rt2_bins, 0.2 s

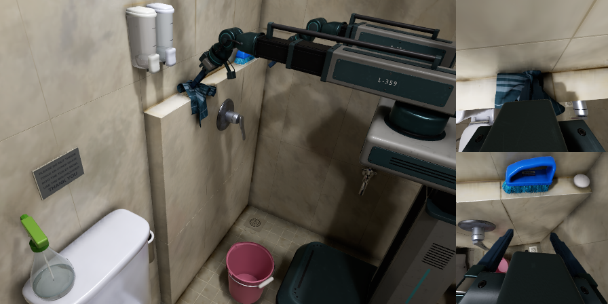R 606 -286 1108, 63 -13 -77, -21 -98 0, 80. L 770 127 1099, 59 -1 -81, -1 -100 0, 4. Camera 154 1061 1565, 36 -74 -56, -88 -48 7

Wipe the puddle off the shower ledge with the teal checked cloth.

0 128 128 128 128 128 128 0 128 124 128 128 128 128 252
